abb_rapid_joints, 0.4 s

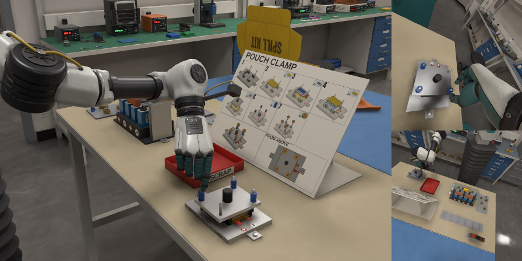R joints -5 62 75 35 -101 129, 227 -705 86, 0 0 -100, -78 -62 0, 15, tips 15 26 125, 15 68 125, 7 43 74, -10 40 66, -22 39 60. Torso joints 415. Base. Camera -400 -1070 514, 79 47 -40, 51 -86 -1
MoveAbsJ [-5.2,62.3,75.2,35.1,-101.2,128.7], vmax, fine, tool0;
g_MoveTo 15.1;
Set_thumb [14.8,25.6,124.5];
Set_index [15.1,68.3,125.3];
Set_middle [6.5,43.2,73.7];
Set_ring [-10.1,40.3,65.5];
Set_little [-21.8,39.2,59.6];
Set_torso [415.5];
Set_base [0.0,0.0,0.0];

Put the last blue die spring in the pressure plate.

MoveAbsJ [-20.3,75.6,94.9,43.2,-92.7,127.6], vmax, fine, tool0;
g_MoveTo 14.9;
Set_thumb [14.8,24.9,124.5];
Set_index [14.7,68.2,125.0];
Set_middle [6.4,43.1,73.3];
Set_ring [-10.1,40.6,65.0];
Set_little [-21.5,39.2,59.6];
